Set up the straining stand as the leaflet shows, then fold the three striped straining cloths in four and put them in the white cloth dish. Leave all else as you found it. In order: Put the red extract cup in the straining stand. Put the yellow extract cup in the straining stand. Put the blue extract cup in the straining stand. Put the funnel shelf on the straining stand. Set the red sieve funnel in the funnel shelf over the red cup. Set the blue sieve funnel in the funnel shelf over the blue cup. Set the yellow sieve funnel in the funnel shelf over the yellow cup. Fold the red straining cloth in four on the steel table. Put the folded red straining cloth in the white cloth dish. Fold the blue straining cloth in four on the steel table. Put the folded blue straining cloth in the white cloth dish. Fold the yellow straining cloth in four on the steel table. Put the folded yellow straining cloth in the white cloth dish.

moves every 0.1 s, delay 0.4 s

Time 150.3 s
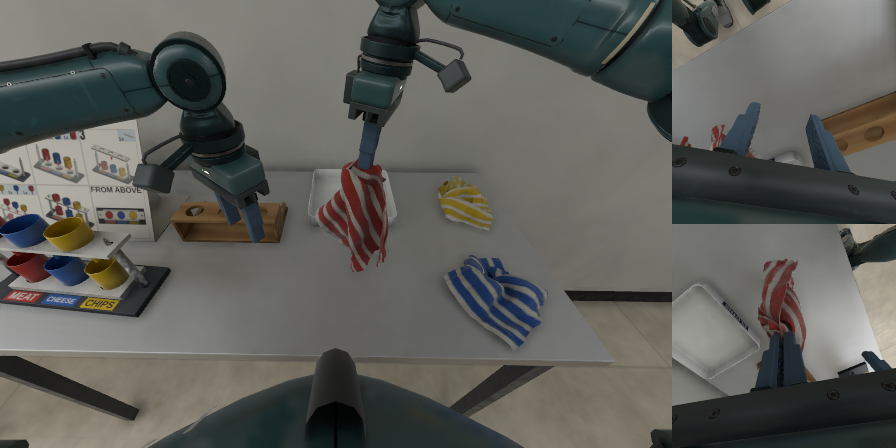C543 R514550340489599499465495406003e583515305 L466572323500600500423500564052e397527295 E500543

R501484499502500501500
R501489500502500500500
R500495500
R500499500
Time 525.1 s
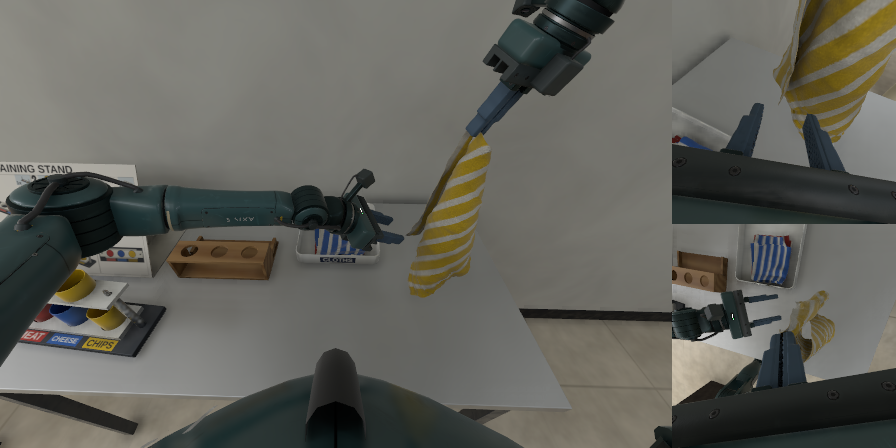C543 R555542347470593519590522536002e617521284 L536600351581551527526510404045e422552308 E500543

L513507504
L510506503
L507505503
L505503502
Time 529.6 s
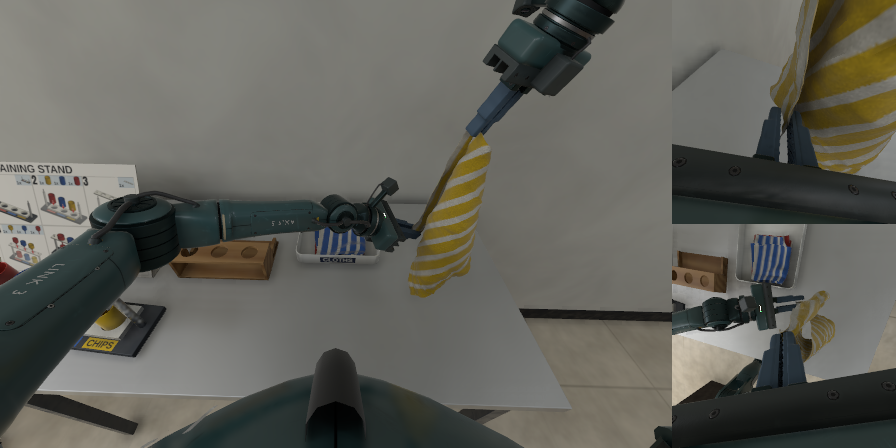C543 R555542347469593519590522536002e617521284 L549606356584549526523512403007e437561310 E500543

L500500500500500500497
hold
hold
hold
hold
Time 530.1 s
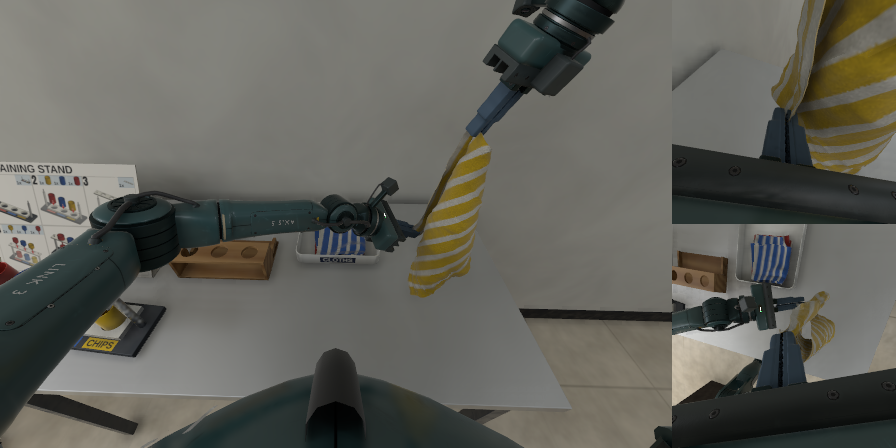C543 R555542347469593519590522536002e617521284 L549606356584549526523512403002e437561310 E500543

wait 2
L498500499
R500500499501499499500 L496500498500501501500
R499500499 L493499498500501502500
R499500499501498499500e501496497 L491498497500500503500
R499500499502498499500e501497497 L488498496500500503500
R499499498502498499500 L486497496499501503500e489488501
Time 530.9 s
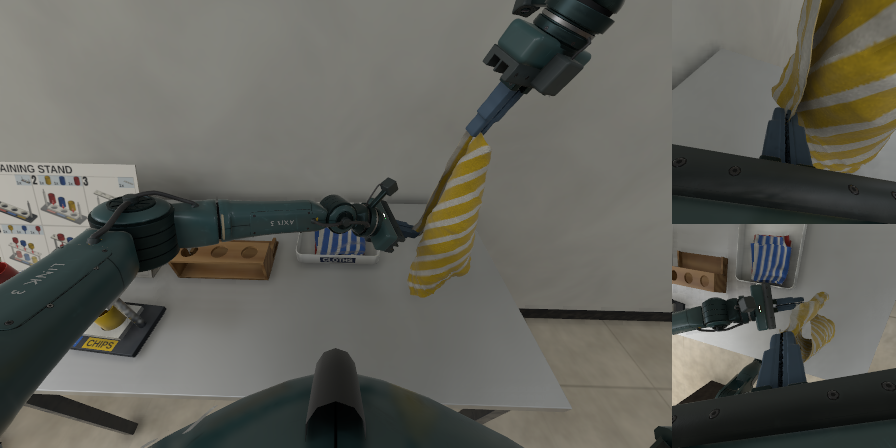C543 R555542347470593519590522536002e617521284 L548606355584549526522512403002e437560310 E500543

R499500498502497499500 L483497495499501504500e486486500
R499500498502497499500 L481495494500501505500
R498500497503496498500 L479495493500502506500
R497500496503496498500 L477493492500502506500
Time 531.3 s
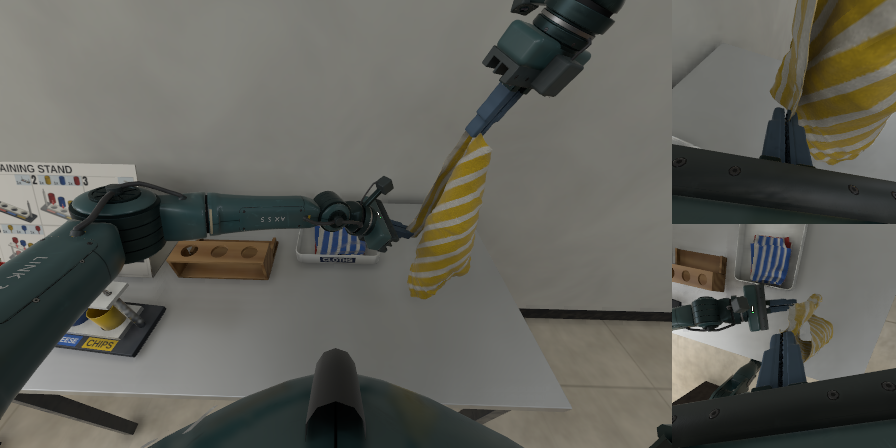C543 R555542346471593520590520539002e617519283 L544606354582552525521513403002e434557310 E500543

R497500496504496498500 L475491491499502506500
R497500496504495498500 L474490491499502507500
R497500496504495497500 L473489491499502507500
R497500496504495497500 L473489491500502508500
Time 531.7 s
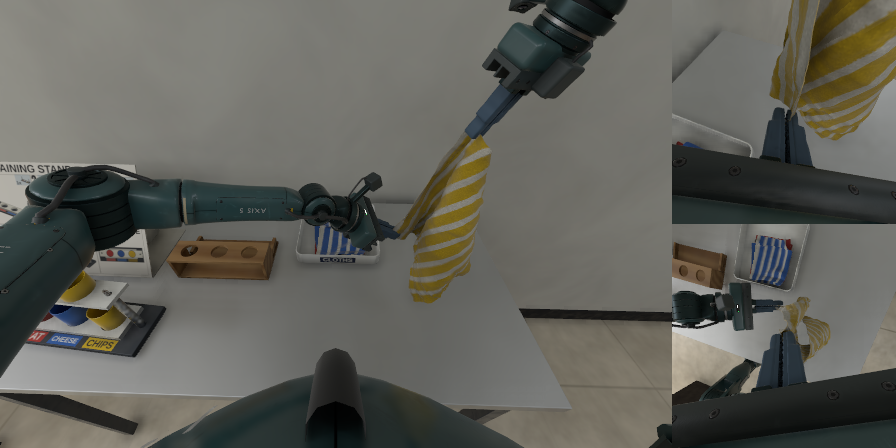C543 R554542345472593522588516545002e618520283 L535603351578558523518514403002e427551310 E500543

R496499495504495498500 L474488491500502508500
R496500495504495498500 L475486491499502508500
R495501495504495497500 L475485492499501508500
R495500495504495497500 L475486492500501509500e485479491
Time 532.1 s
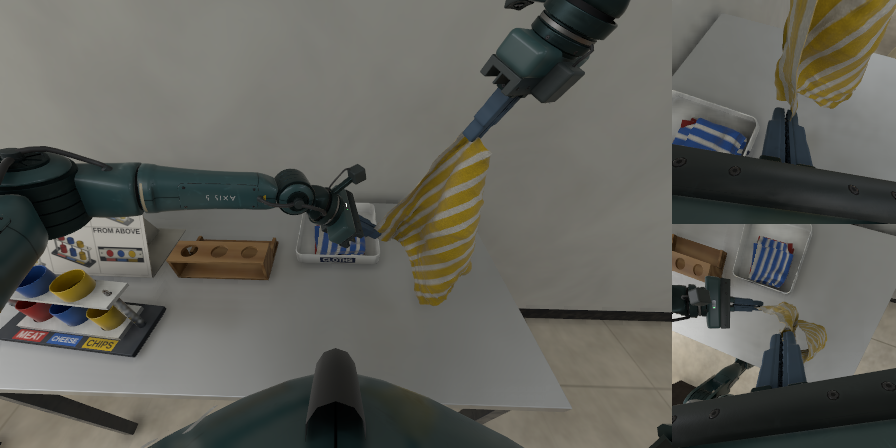C543 R553542343474593526585510552002e618520282 L523599347572566521514515402002e418544308 E500543

R494501495505494497500 L474485492501500509500e488478491
R494502496505495497500 L475484492501500508500e488480490
R494502495504495497500 L475484492500500508500
R494502495504495497500 L475483493500501508500
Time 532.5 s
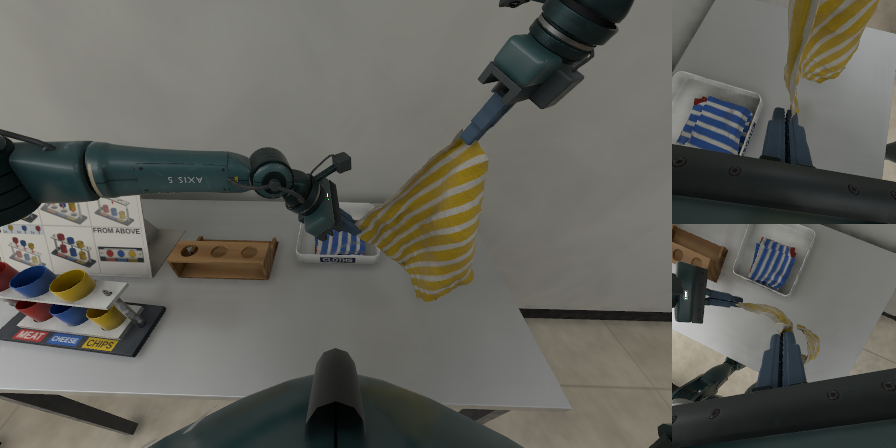C543 R551542341475592530581503558002e619520281 L511593344563575519511516402002e410536304 E500543

R494503495504495497500 L476482493500501508500
R493504495504495497500 L477482492500500509500
R493505494504495496500 L477482492501500509500
R492506493504495496500 L477481492501500509500
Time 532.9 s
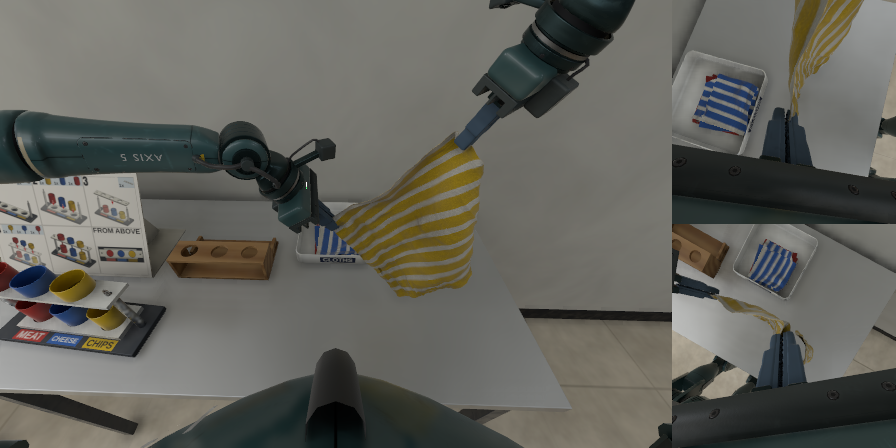C543 R548543339477591535576495565002e619520280 L500585340554582520509518402002e404527300 E500543

R492506493504495497500 L478480492500500509500
R492508492504495497500 L479481492500500509500
R492511491505495496500 L481485491500500509500
R492515490504494496500 L481488490500500509500
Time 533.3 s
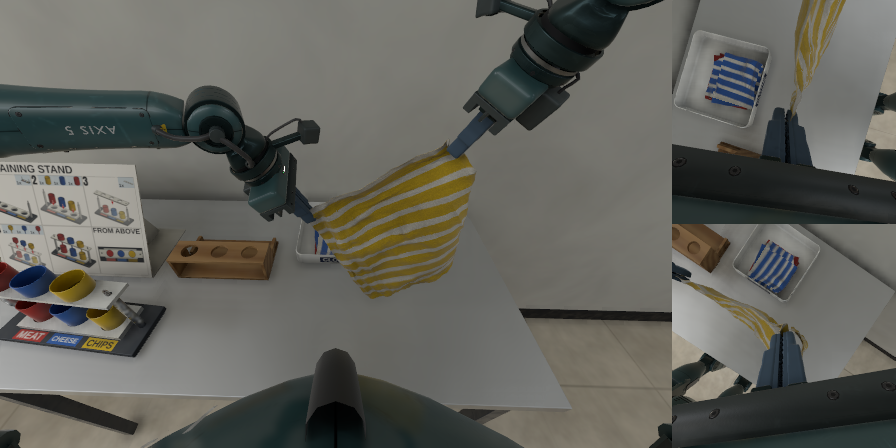C543 R545545337479590539571487569002e619520281 L489577337542588521506520402002e399521294 E500543

R493518491503494496500e500501500 L484492490500499508500
R494518492503496497500 L487496492500499506500
R495517492503497497500 L490499493500500505500
R495517493502497497500 L492500493499500505500e500493496
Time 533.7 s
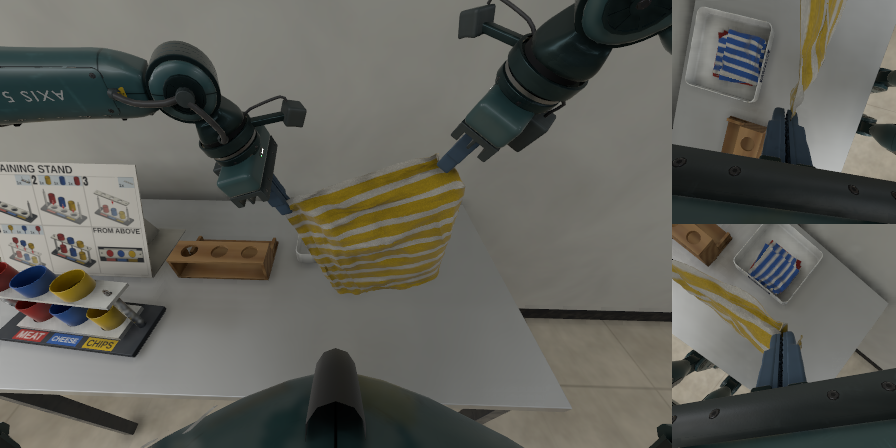C543 R541549333481588543564478573002e619520281 L480570333530593521503521402002e396515290 E500543

R495515494501497498500 L494500494500500504500
R496513494501497499500 L495501495500500503500
R497511495502498499500 L495501496500500503500
R498510495501499498500 L496500496500500503500
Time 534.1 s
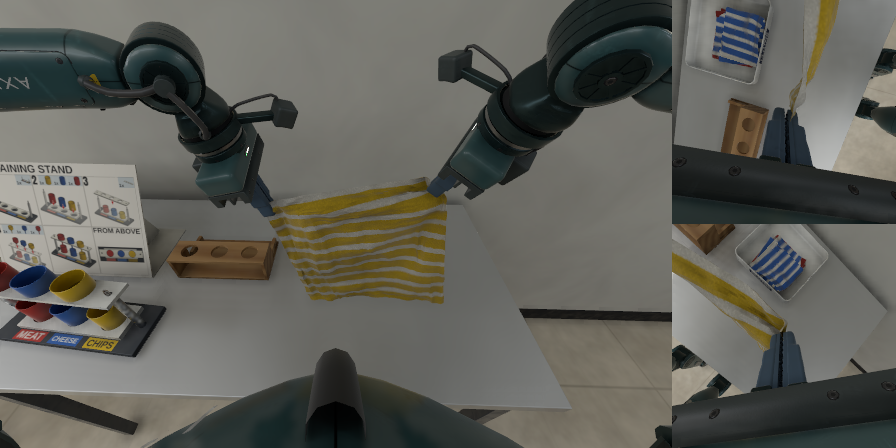C543 R539557329482587546558471576002e619522281 L475568329521595521502521402002e395512287 E500543

R498508496501499498500 L497500496
R498507497501499499500 L498500497500500502500
R498505498 L498500498
R499503499500499500500
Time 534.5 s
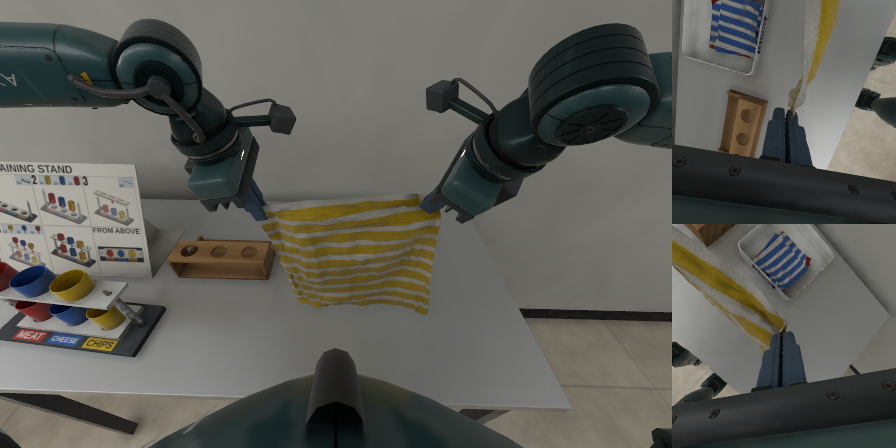C543 R537563327483586548555468577002e619523282 L472568327516596521501521402002e395510286 E500543

R500502500 L500500499
hold
L500500500
hold
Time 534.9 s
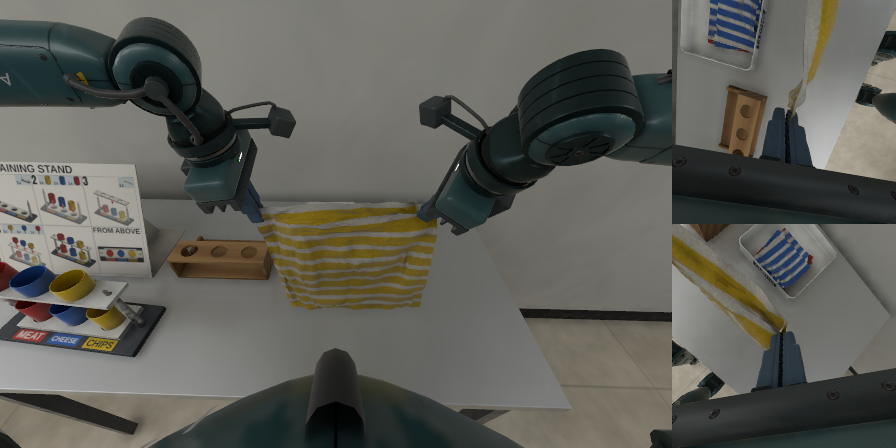C543 R536565326483586548554467578002e619524283 L471568325514597521501521402002e395510285 E500543

hold
hold
hold
hold
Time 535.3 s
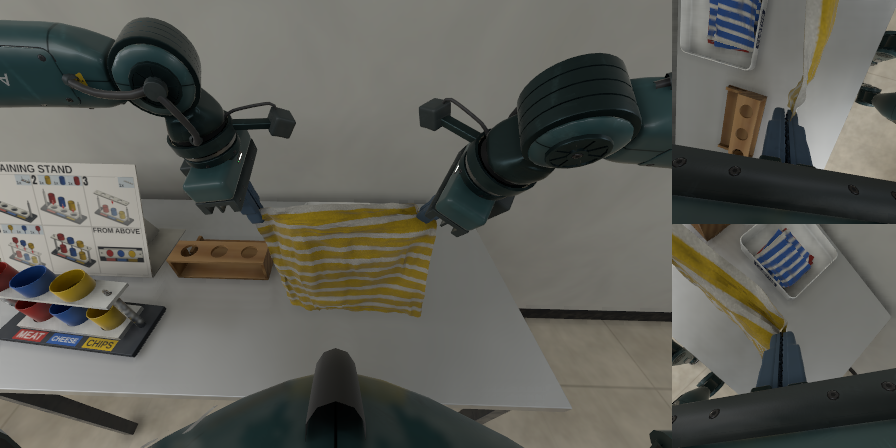C543 R536566326483586548553467578002e619525283 L472568325514597521501521402002e395510285 E500543

hold
hold
hold
hold
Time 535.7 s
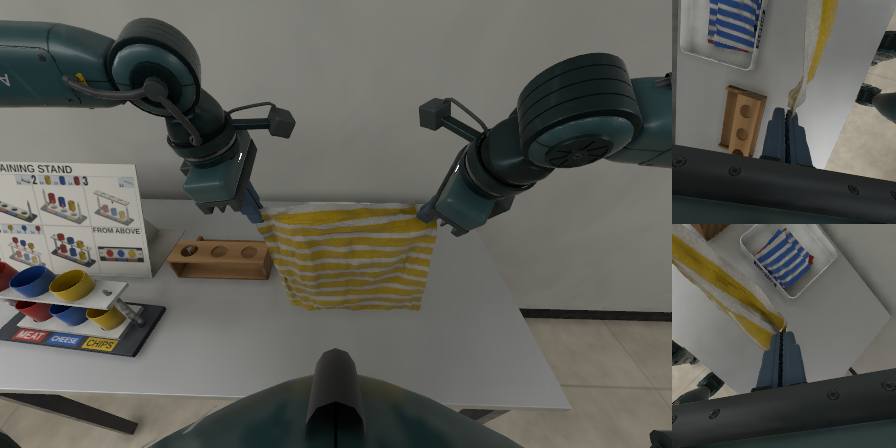C543 R536566326483586548553467578002e619525283 L472568325514597521501521402002e395510285 E500543

hold
hold
hold
hold
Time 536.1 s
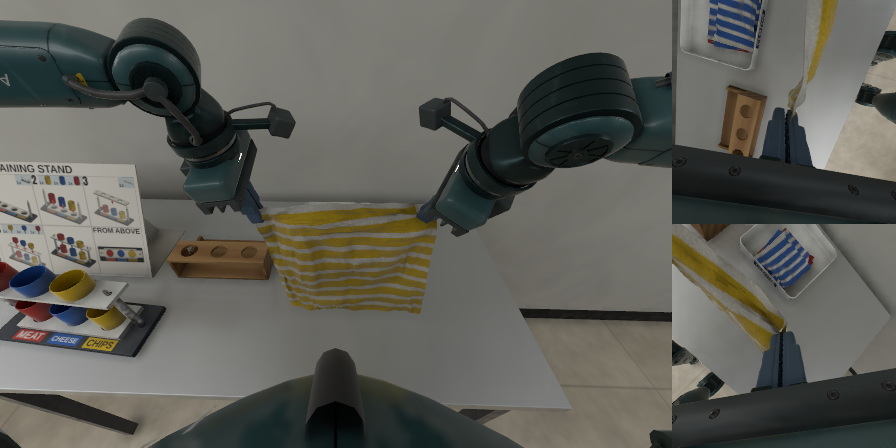C543 R537566326483586548553467578002e619524283 L472568325514597521501521402002e395510285 E500543

hold
hold
hold
hold
hold
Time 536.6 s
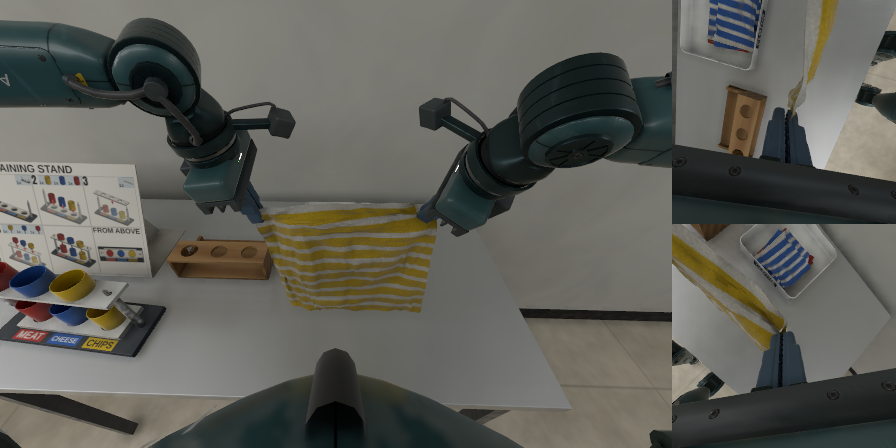C543 R537566326483586548553467578002e619524283 L472568325514597521501521402002e395510285 E500543

hold
R500501498 L500501499
R500502497 L500502497
R500504496 L500504495499500500500
R500506494499499499500 L500506495
R500508493 L500508494499500500500
R500509493499499499500 L500509493498500500500
R500512494498499500500 L500512494
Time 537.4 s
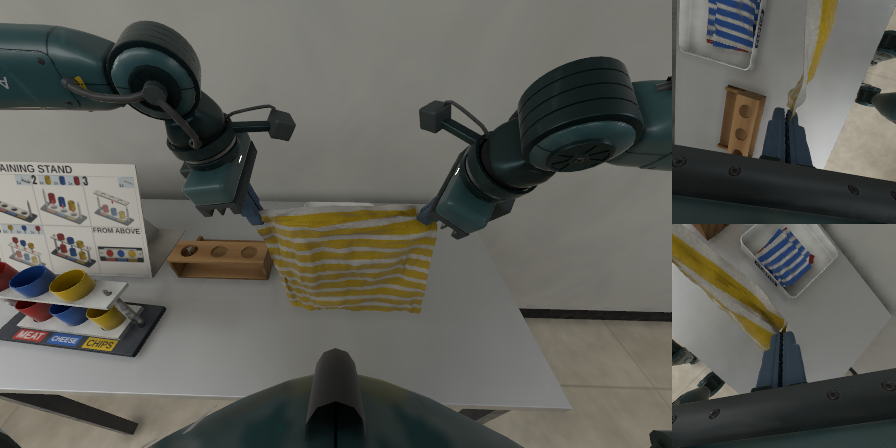C543 R536566325483586548553467578002e619525283 L472569324514597521501521402002e395510285 E500543

R500515495498499500500 L500515496499500500500
R500516498 L500517498
R500517500 L500518500
R500517505501499499500e498505503 L500516505
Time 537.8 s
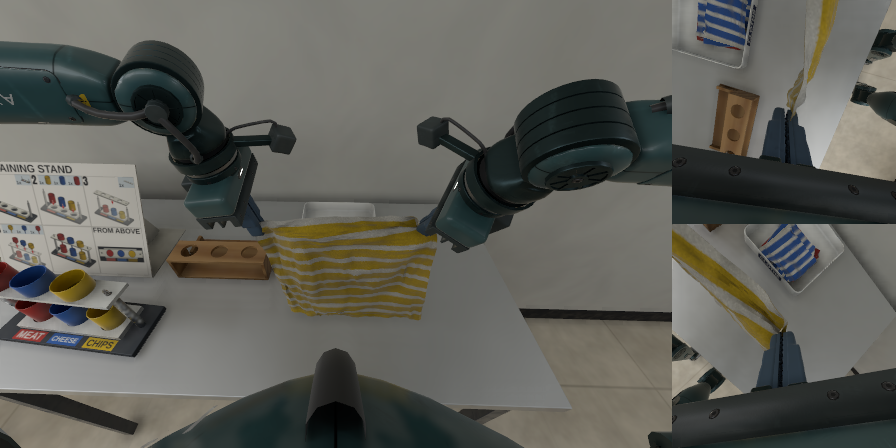C543 R536570322483587546552468579002e619526283 L472572322514597518501518402002e394511285 E500543

R500515511502499499500e499504503 L500514511
R500512515502499500500 L500513515
R500511516 L500512515e507503507
R500510516501500500500 L501510516
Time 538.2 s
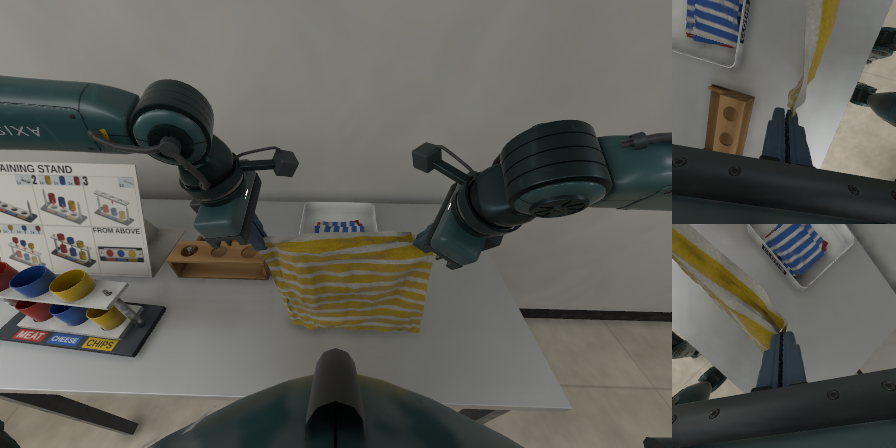C543 R536578321483588545551469580002e620529283 L472580321514597518501518402002e394514287 E500543

R500509516 L500509516
R500509517501500500500 L500509516
R500510517 L500509516
R500510516501500500500 L500510516
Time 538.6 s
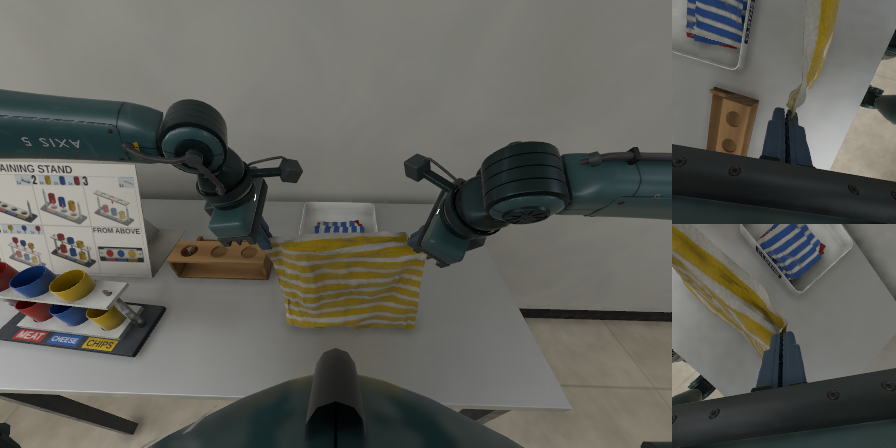C543 R536583328483587547550467580002e619531284 L472586327514597517501517402002e396516290 E500543

R500511515 L500511516
R500512516 L500512515
R500512515 L500511515
R500512514501501501500 L500512515500500500500
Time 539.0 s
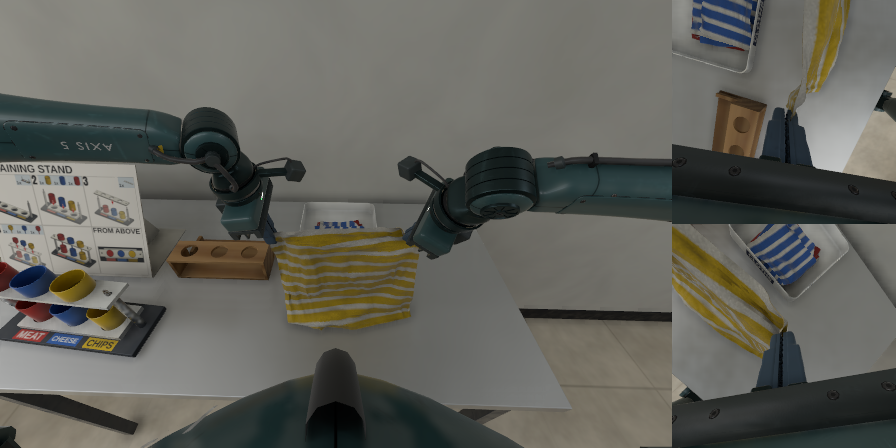C543 R536588335483586548550466579002e618534287 L472590335514597517501517402002e398519293 E500543

R500512514 L500513514
R501513514500501500500 L500513514
R500513514500501500500 L500512514
R500513514 L500513514
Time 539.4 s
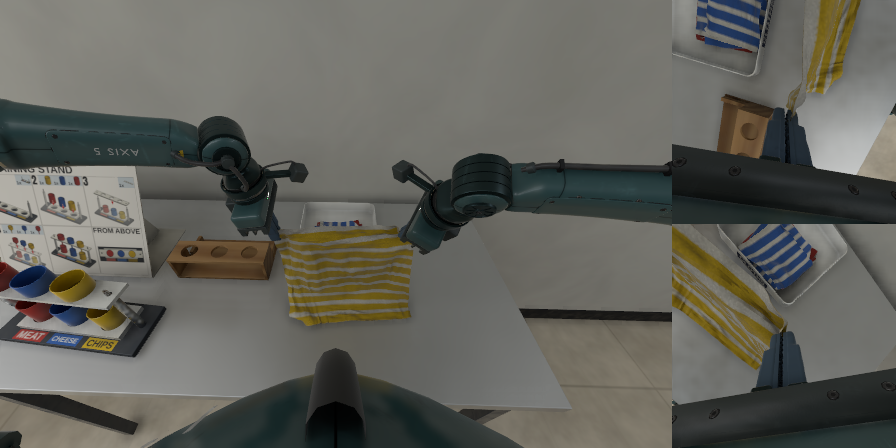C543 R536593342483586548551466579002e616536289 L472595341514597517501517402002e400522296 E500543

R500513513 L500513513
R500513512501501501500 L500513512
R500513512 L501513512e509503506
R500512511 L501512511e509504506
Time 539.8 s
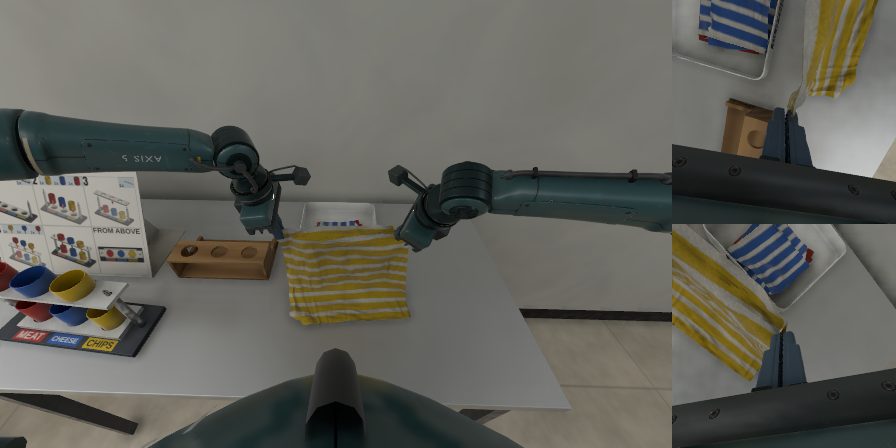C543 R536599348483586549552466578002e614539291 L472601348514598517501517402002e403526299 E500543

R500511509500501500500 L500510510
R500510508 L500510508
R500509507 L499509507
R500508506 L500508506
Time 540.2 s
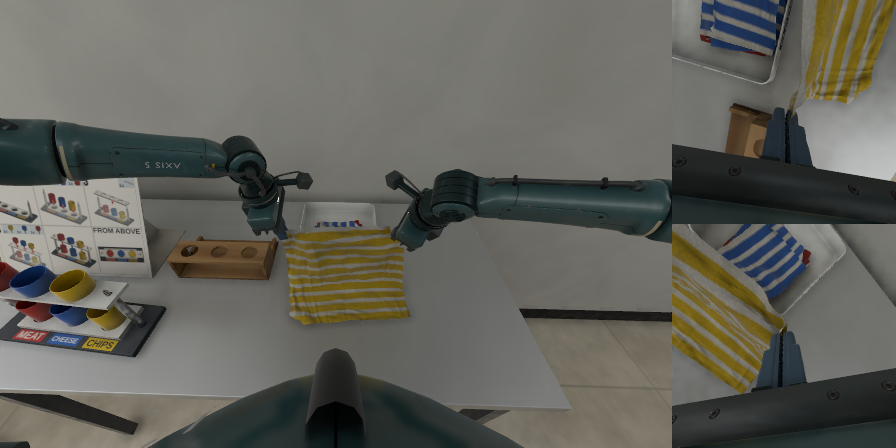C543 R536605354483585549553466577002e612542293 L472607353514598517501517401002e407529301 E500543

R500507505 L500507505
R500506504 L500506504
R500505504 L500505504
R500503503 L500504503
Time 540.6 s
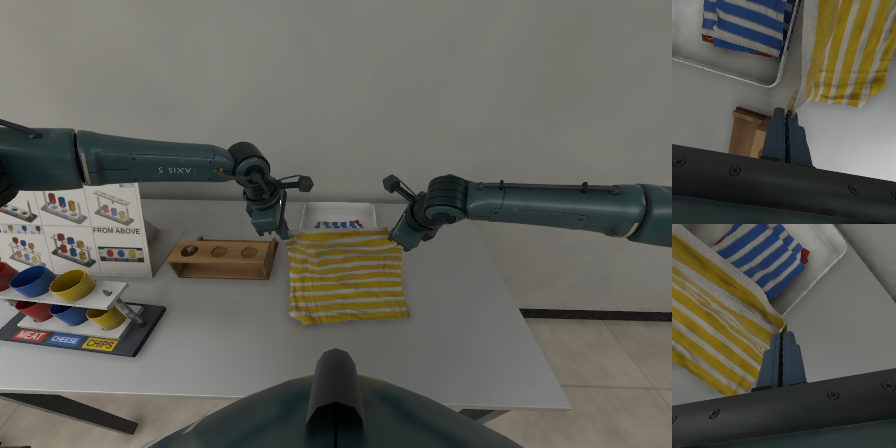C543 R536609358483585549554466577002e610544295 L472611357514598517501517402002e409531303 E500543

R500502502500501501500 L500502502
hold
hold
hold
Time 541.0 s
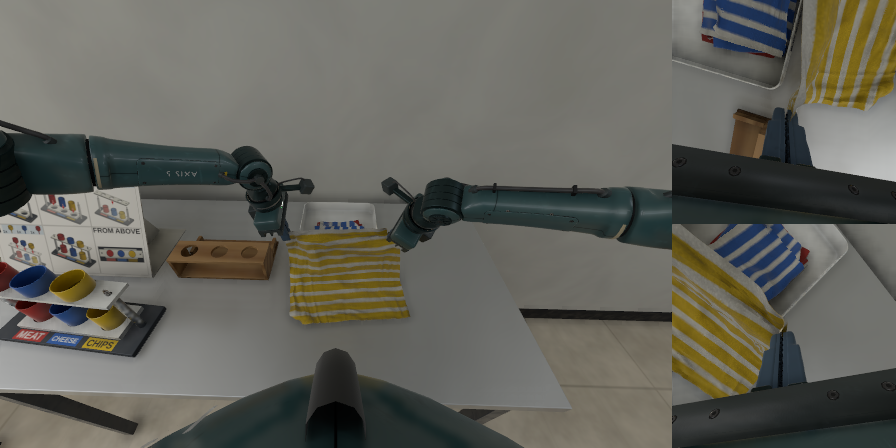C543 R536611359483585549554466577002e609546296 L472614359514598517501517402002e410533304 E500543

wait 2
R501501499500499499500 L500501499
R501502498 L501502497
R501503497501499499500 L502503495500499500500
R502505495501498499500 L502503493501499500500
R503506493500498499500 L502504492502499500500
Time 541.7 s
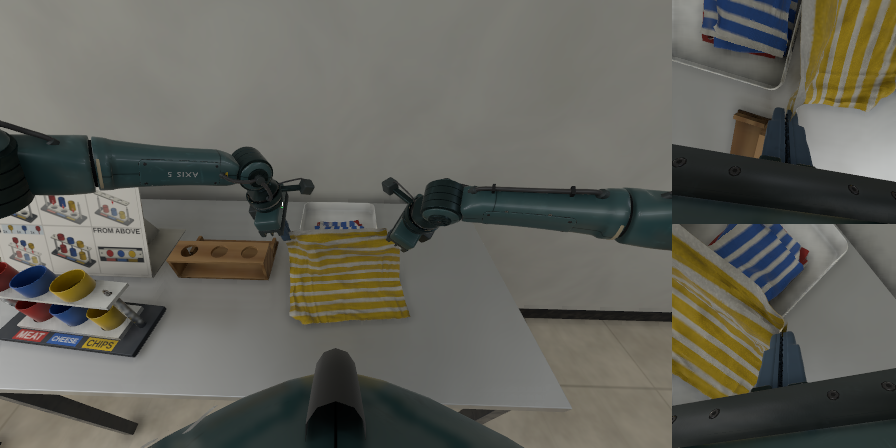C543 R536612360483585550555466576002e608546296 L472614359514597517501517402002e410534304 E500543

R502505492501497499500 L503504490502499499500
R502505491501496498500 L503505488503499499500
R503506489501496498500 L503505486503499500500
R503506488501496498500 L503505486504499500500
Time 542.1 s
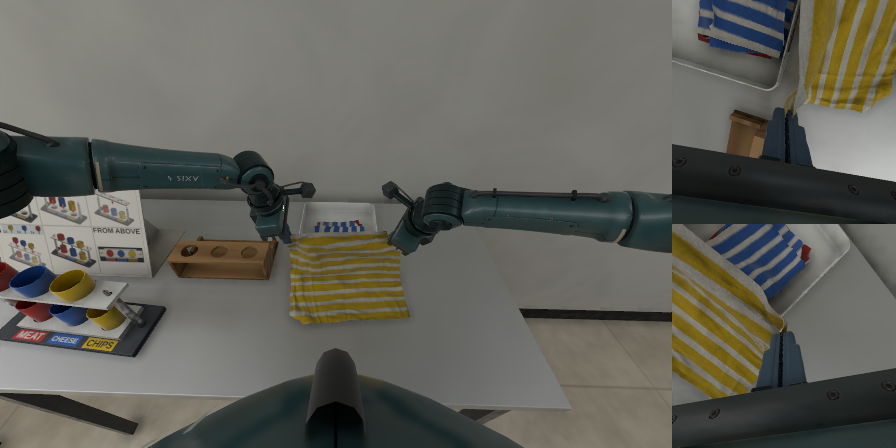C543 R537613358483585550553465577002e609547295 L472615357514597518502518402002e410534304 E500543

R503506487501496498500 L503504485504499500500
R502506487501496498500 L502504485504499500500
R502506487502495498500 L502505485504499500500
R502506487502495498500 L502505485504499500500
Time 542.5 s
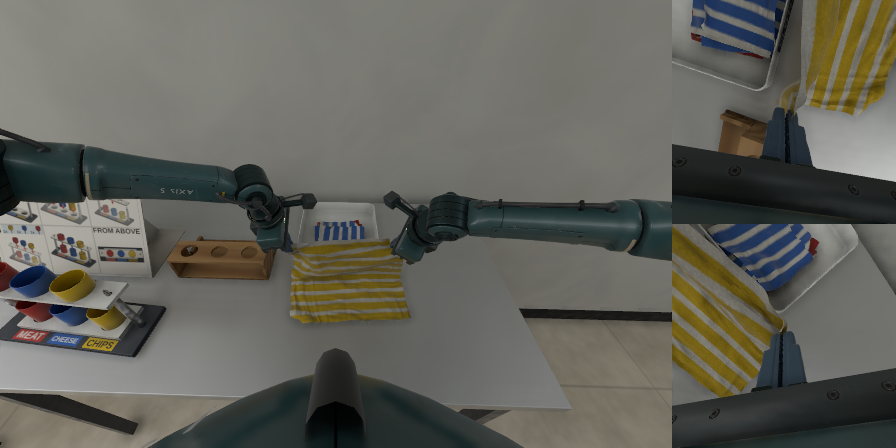C543 R538616354483585550548463580002e611547293 L474617352514596522504522403002e408533303 E500543

R502506487501496498500 L502506485504499500500e498500499
R502508487501495497500 L502507485504499499500
R503509487501495497500 L503507486504499499500
R502509487501495498500 L502509486503499500500
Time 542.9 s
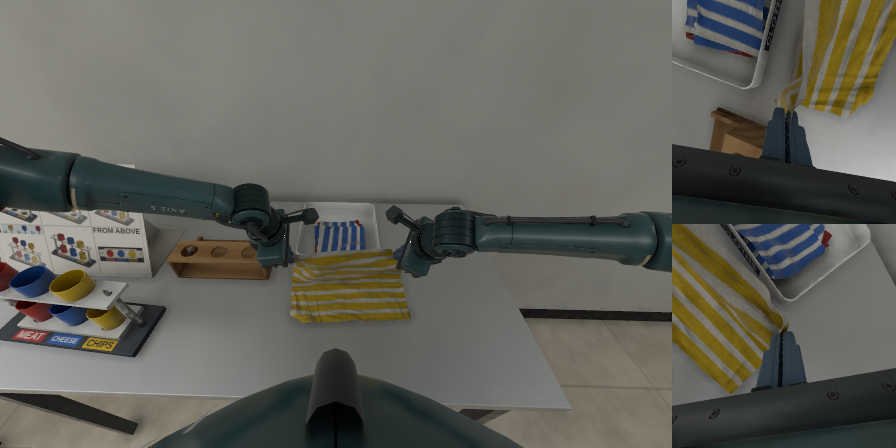C543 R539618348482584551541459582002e614549290 L475619345514595529506528404002e406533302 E500543

R502510488501495498500 L502510486503499500500
R502511488501496498500 L502510487503499500500
R502512488501496498500 L502510487503499500500
R502512488501495497500 L502511487503499500500
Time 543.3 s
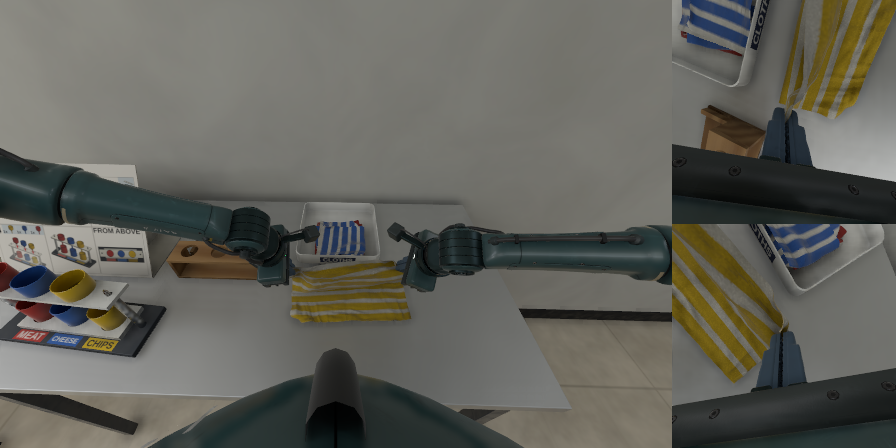C543 R540622343482584551534457584002e616550288 L476622339514593535508534406002e405535301 E500543

R502512489501495497500 L501512488503499499500
R502513490501495498500 L501512489503499499500
R501513490501495499500 L501512489503499500500
R501512490501496499500 L502512490503500500500e505510502
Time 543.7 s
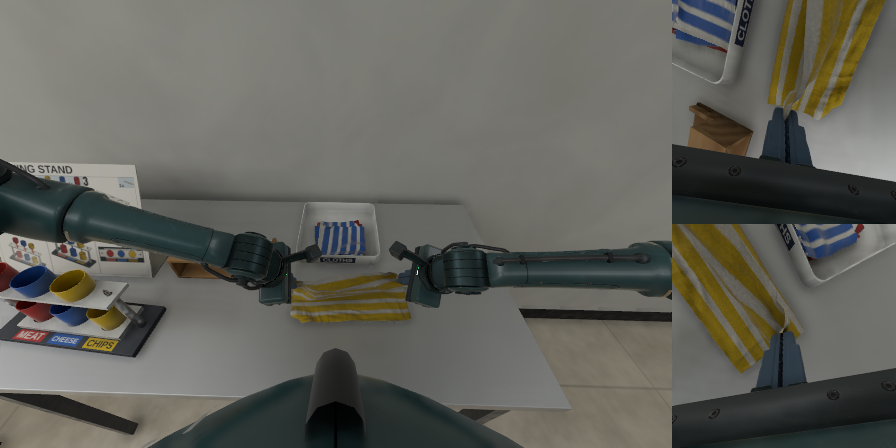C543 R541627337481584551527454585002e618552286 L477627332513591539509538408002e405539302 E500543

R501511491501496499500 L502512492503500500500e504509502
R501511493501497499500 L501511493
R501510494501497499500 L501510494501500500500
R500508495500497499500 L501509495502500500500
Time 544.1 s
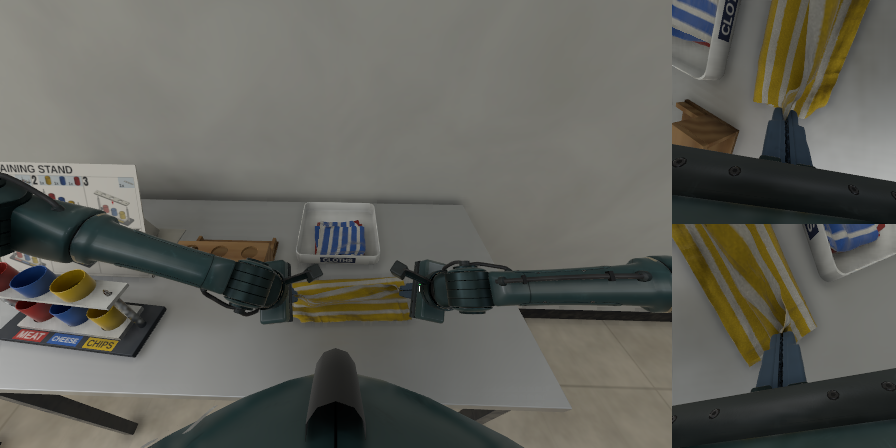C543 R542632333479583551519452586002e618555284 L477632327513589543511542410002e405546301 E500543

R500507496500498499500 L500508495
R500506497501498500500 L500506496501500500500
R501505498 L500505498
R501504498500499500500 L501505498501500500500
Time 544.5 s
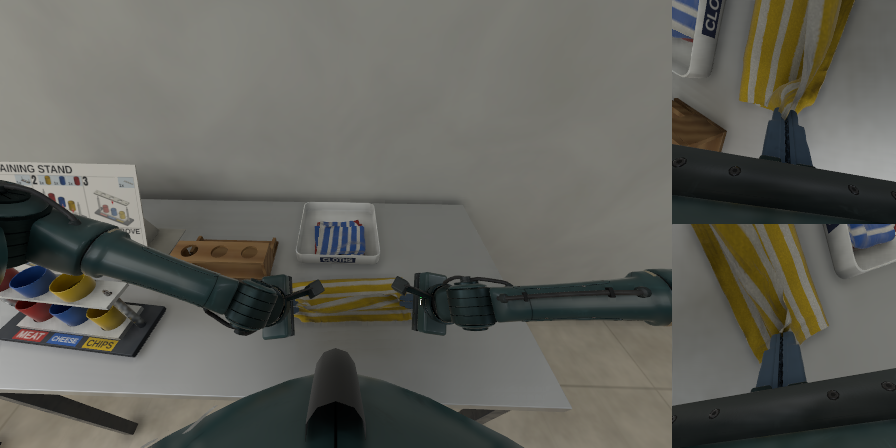C543 R542637329478583551513451586002e619557283 L478637324514588546511545411002e406550302 E500543

R500503498
L500501499
hold
hold
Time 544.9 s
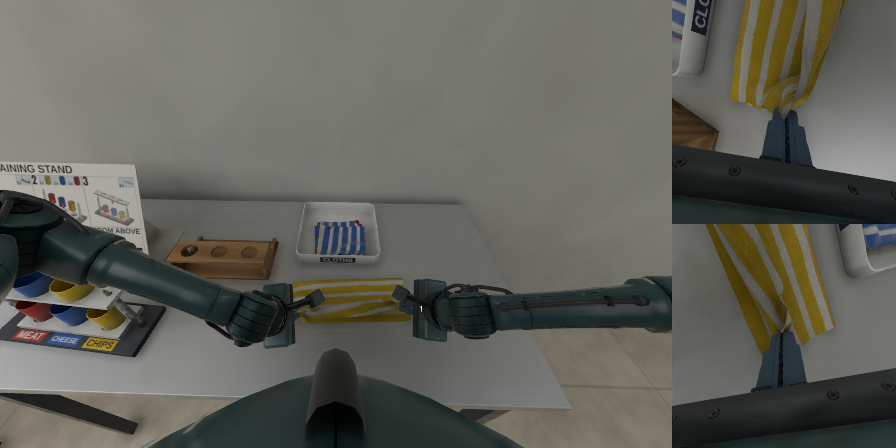C543 R542640328477583551511450586002e619558282 L478640322513587548511546412002e407553302 E500543

hold
hold
hold
hold
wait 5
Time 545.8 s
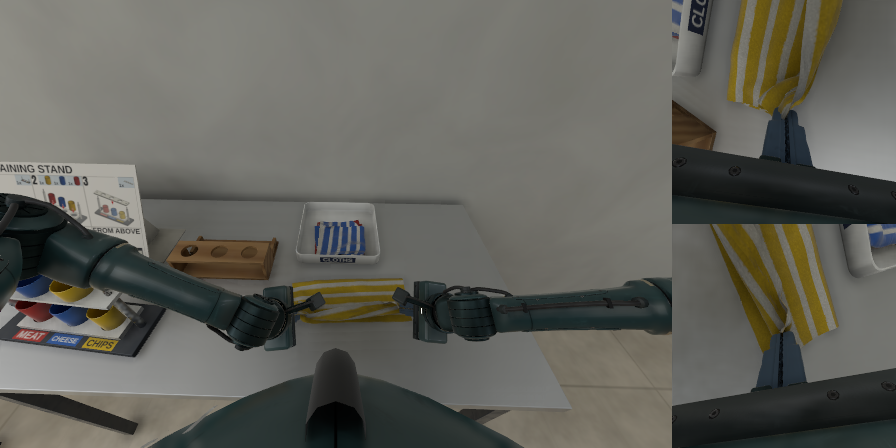C543 R542640327477583551510450586002e619559282 L478640322514587548511547412002e407554302 E500543

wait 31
R500498500 L500499501
R500496501 L499497501
R500494501500501500500 L499494501499500500500
R500493501500502500500 L499492501
R500491501499502500500 L499490502499500500500
R499488502499502500500 L499488502
R499486504499503501500 L498486504499500500500
R499484505499504501500 L497484505498500500500
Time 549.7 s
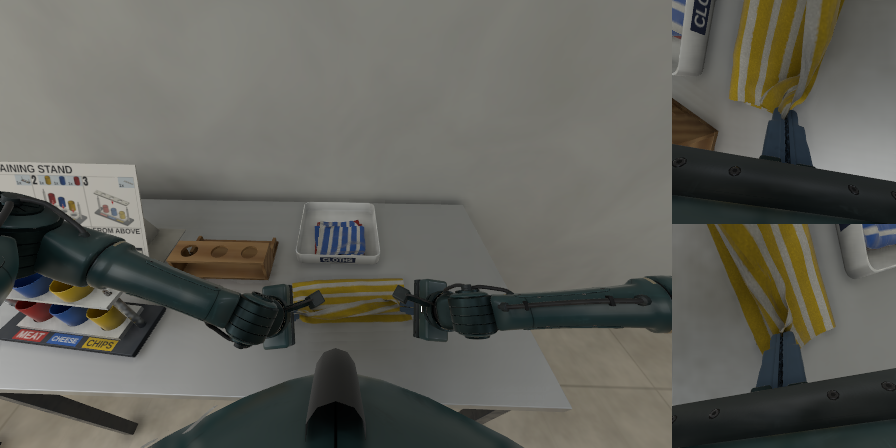C543 R542639328477583551511450586002e619558282 L478639322514587547511546412002e406553301 E500543

R499482506499504501500 L498483506497500501500e499481501
R499481507499505501500e499489504 L498482508497501501500e499479501
R499481510499506502500e500488504 L498482510496501500500
R499482512499506503500 L497483512496500500500
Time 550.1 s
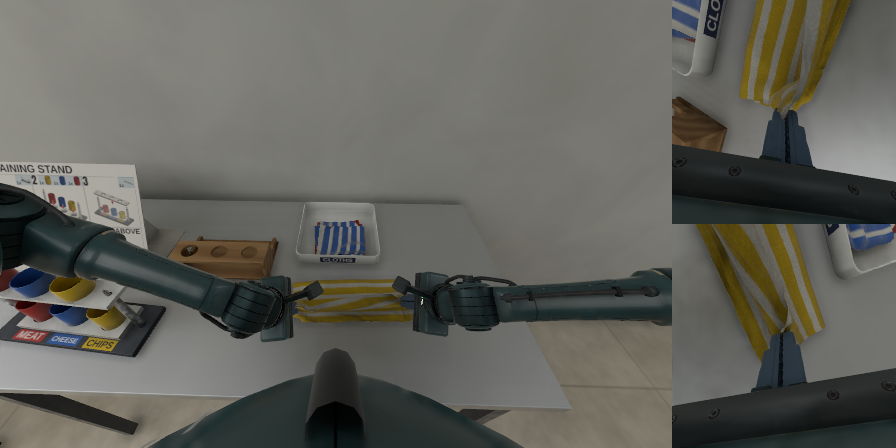C543 R542634329478583551515451586002e620556283 L478634323514588546511545411002e405549301 E500543

R499483513499506503500 L498484514496500500500
R499483514499506502500 L498485515496501500500
R499485516499506502500 L498486516495501500500
R498487517499506503500 L498488517495500500500
